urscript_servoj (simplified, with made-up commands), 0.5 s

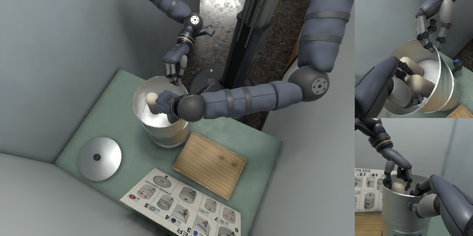R joints 57 20 -115 107 -32 -77 141, 457 69 302, 47 54 -70, 87 -12 49, 0, tips 15 40 124, 23 55 125, 8 53 126, -10 41 58, -21 40 53. L joints 44 34 -50 81 83 -69 -55, 543 135 294, 0 -1 -100, -12 99 -1, 28, tips 15 -18 124, 15 -76 125, 6 -44 63, -10 -42 56, -22 -42 51. Torso joints 941. Base. Camera 690 396 995, -18 -30 -94, -75 66 -6
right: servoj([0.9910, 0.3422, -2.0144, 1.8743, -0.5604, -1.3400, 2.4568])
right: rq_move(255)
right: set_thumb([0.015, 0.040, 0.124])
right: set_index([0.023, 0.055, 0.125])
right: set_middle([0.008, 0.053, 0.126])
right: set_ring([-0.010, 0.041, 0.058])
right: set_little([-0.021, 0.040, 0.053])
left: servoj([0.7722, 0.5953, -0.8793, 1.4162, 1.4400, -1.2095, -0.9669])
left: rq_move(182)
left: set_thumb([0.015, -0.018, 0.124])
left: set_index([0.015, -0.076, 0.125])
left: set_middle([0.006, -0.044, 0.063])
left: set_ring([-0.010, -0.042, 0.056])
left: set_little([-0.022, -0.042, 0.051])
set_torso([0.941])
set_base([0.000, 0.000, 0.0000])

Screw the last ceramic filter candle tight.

right: servoj([0.9887, 0.3411, -2.0146, 1.8764, -0.5655, -1.3470, 2.4558])
right: set_thumb([0.017, 0.060, 0.116])
right: set_index([0.021, 0.045, 0.121])
right: set_middle([0.005, 0.043, 0.120])
right: set_ring([-0.010, 0.042, 0.056])
right: set_little([-0.021, 0.041, 0.052])
left: servoj([0.7688, 0.6020, -0.8783, 1.4287, 1.4273, -1.2047, -0.9377])
left: rq_move(183)
left: set_thumb([0.015, -0.016, 0.124])
left: set_little([-0.021, -0.041, 0.052])
set_base([0.000, 0.000, 0.0002])
